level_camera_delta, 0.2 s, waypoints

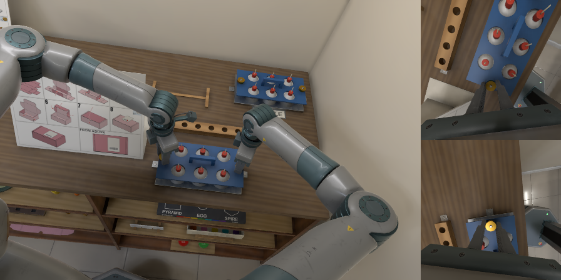R 203 887 478, 0 100 0, -37 0 -93, 28. L -52 886 496, 0 100 0, 45 0 -89, 28. Base. Camera 950, 10 84 54, 99 -12 0

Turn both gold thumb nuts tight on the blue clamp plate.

R500499500501512500512 L500500500500512500512 B500500500
